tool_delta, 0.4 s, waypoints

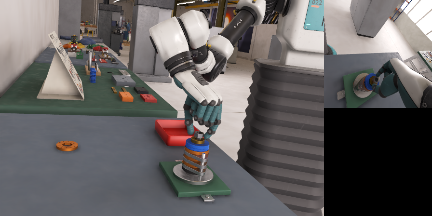R 109 212 654, -1 100 0, 85 1 -52, 13, tips 15 27 124, 15 66 125, 6 44 64, -9 41 57, -22 42 51. Base. Camera 333, 3 25 97, 99 -11 0

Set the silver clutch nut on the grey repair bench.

R501501500499500608501t500500500i500500500m500500509r499500507l500498506 B500500500
